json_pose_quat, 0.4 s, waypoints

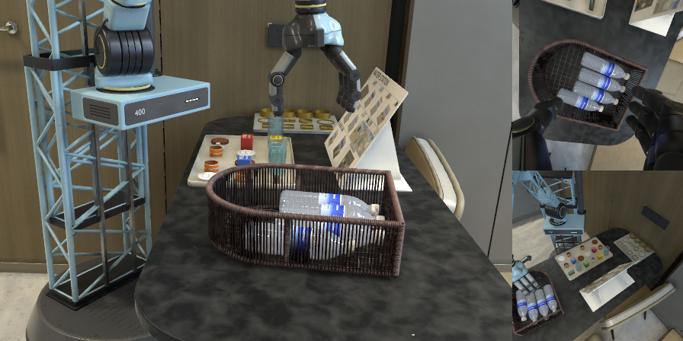R 705 -74 291, 5 10 -99, 71 70 10, 117, tips 0 -74 176, 30 66 178, 0 66 178, -30 66 178. Base. Camera 1244 -1037 523, -54 77 -33, 81 58 2
{"arm": {"position": [0.705, -0.074, 0.291], "rotation": [0.003, 0.383, 0.922, 0.054], "gripper": 0.117, "thumb": [0.000, -0.074, 0.176], "index": [0.030, 0.066, 0.178], "middle": [0.000, 0.066, 0.178], "ring": [-0.030, 0.066, 0.178]}, "base": [0.000, 0.000, 0.000]}

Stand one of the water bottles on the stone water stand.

{"arm": {"position": [0.738, -0.065, 0.250], "rotation": [0.038, 0.645, 0.758, 0.090], "gripper": 0.087, "thumb": [0.000, -0.060, 0.175], "index": [0.030, 0.048, 0.178], "middle": [0.000, 0.048, 0.178], "ring": [-0.030, 0.048, 0.178]}}
